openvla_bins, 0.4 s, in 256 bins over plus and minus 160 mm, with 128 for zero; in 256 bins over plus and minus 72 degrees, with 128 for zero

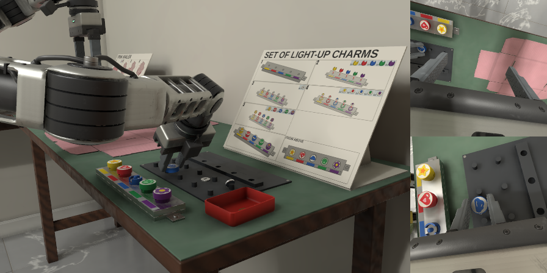R -73 59 835, -33 64 69, 83 -14 54, 31. L -280 -167 924, 3 97 22, -55 -17 82, 110. Base. Camera 1051, -3 -97 -22

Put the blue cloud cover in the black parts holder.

129 136 130 128 128 128 1 128 128 128 128 128 128 255 128 128 128
